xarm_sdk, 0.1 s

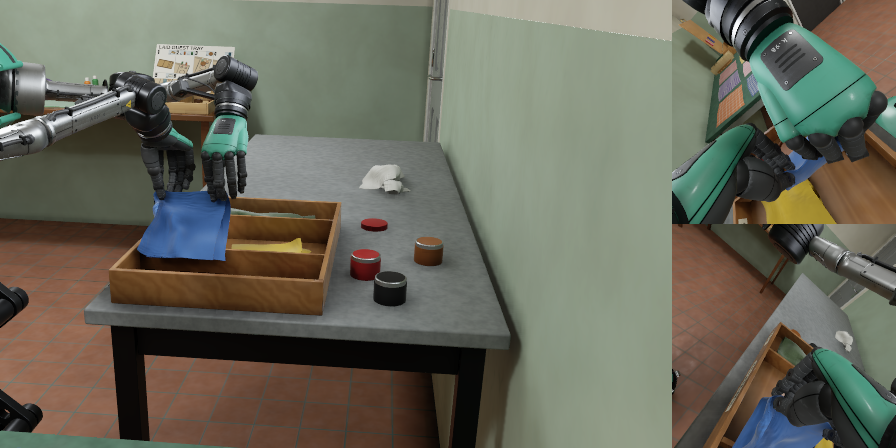R 464 72 986, 1 5 -100, 2 100 5, 0, tips 14 39 124, 23 50 126, 3 49 125, -13 47 122, -28 49 109. L 567 69 987, 0 6 -100, 2 100 6, 0, tips 15 -40 124, 21 -53 126, 4 -50 125, -13 -46 122, -28 -49 110. Base. Camera 855 -1088 1325, -6 95 -32, 100 7 3
right.set_servo_cartesian([464.3, 71.6, 985.6, 177.2, 0.6, 179.0])
right.set_gripper_position(0)
right.move_thumb(14.2, 39.1, 124.4)
right.move_index(22.5, 49.7, 125.5)
right.move_middle(2.9, 49.1, 125.0)
right.move_ring(-13.1, 46.8, 121.9)
right.move_little(-27.9, 49.2, 109.1)
left.set_servo_cartesian([567.2, 69.1, 987.0, 176.8, 0.2, 178.9])
left.set_gripper_position(0)
left.move_thumb(14.8, -39.7, 124.5)
left.move_index(21.1, -53.1, 126.4)
left.move_middle(4.3, -49.7, 125.2)
left.move_ring(-12.9, -46.5, 121.7)
left.move_little(-27.6, -49.0, 109.5)
base.move(0.0, 0.0, 0.0)

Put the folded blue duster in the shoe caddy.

right.set_servo_cartesian([464.5, 90.7, 973.6, 176.1, 0.4, 179.0])
right.move_thumb(19.4, 72.2, 107.5)
right.move_index(18.4, 30.8, 116.4)
right.move_middle(4.7, 40.1, 120.1)
right.move_ring(-13.0, 46.4, 121.7)
right.move_little(-27.7, 50.0, 109.1)
left.set_servo_cartesian([567.3, 87.9, 974.8, 175.5, 0.1, 178.8])
left.move_thumb(19.4, -73.0, 107.5)
left.move_index(19.2, -30.9, 116.2)
left.move_middle(4.9, -41.4, 120.8)
left.move_ring(-12.9, -46.4, 121.7)
left.move_little(-27.6, -49.8, 109.5)
base.move(0.0, -0.2, 0.0)
